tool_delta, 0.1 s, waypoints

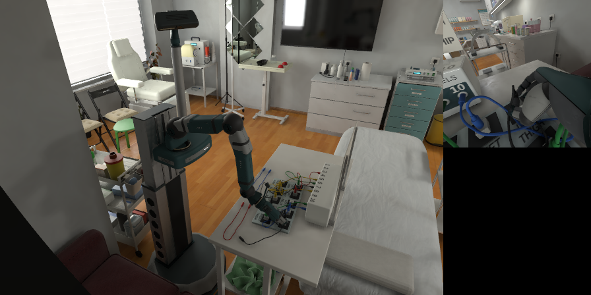R 292 1018 1059, 72 67 18, 24 0 -97, 1, tips 17 35 106, 18 58 108, 6 43 74. Base. Camera 1915, -1 49 87, 100 3 0

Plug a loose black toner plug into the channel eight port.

R499501499500500500499t501510495i502488493m500500497 B500500500
